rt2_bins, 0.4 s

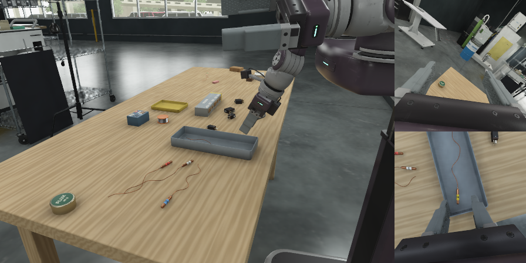R 335 30 101, 42 -18 -89, -28 -96 6, 44. L 361 400 415, 99 12 -7, 14 -90 40, 94. Base. Camera 315 827 431, 20 -89 -41, -98 -21 -2

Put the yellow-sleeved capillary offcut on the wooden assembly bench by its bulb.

0 128 134 121 134 121 105 137 128 128 128 128 128 128 0 128 128 128
